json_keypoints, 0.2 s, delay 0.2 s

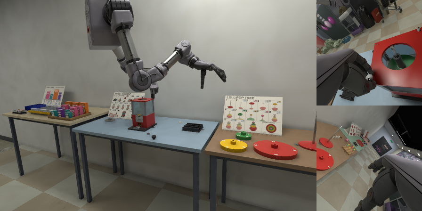R 480 -353 434, 5 -39 -92, 70 -64 31, 96, tips 15 -12 123, 26 105 124, 5 106 125, -16 106 122, -40 102 103. L 440 437 268, 0 1 -100, 32 95 1, 14, tips 16 -33 123, 22 -61 124, 5 -63 124, -12 -43 56, -28 -41 50. Base. Camera -171 -1156 524, 38 91 -20, 92 -39 -4
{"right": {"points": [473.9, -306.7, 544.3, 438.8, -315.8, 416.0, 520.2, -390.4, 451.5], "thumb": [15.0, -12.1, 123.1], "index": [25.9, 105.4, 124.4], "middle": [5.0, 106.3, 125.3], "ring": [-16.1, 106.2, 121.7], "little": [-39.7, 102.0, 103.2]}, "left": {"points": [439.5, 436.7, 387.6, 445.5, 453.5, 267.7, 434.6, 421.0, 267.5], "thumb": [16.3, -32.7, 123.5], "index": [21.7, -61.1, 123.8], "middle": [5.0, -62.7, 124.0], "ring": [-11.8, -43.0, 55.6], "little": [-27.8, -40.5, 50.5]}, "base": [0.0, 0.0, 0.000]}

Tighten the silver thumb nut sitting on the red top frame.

{"right": {"points": [474.1, -307.5, 544.8, 439.1, -316.3, 416.6, 520.4, -391.0, 451.9], "thumb": [15.0, -12.0, 123.1]}, "left": {"points": [441.5, 434.6, 388.5, 447.2, 443.5, 268.6, 435.6, 426.9, 268.5], "thumb": [16.8, -60.6, 111.6], "index": [20.8, -49.8, 119.8], "middle": [5.0, -49.5, 118.2], "ring": [-11.7, -43.1, 55.6], "little": [-27.6, -40.6, 50.4]}, "base": [0.0, 0.1, 0.000]}
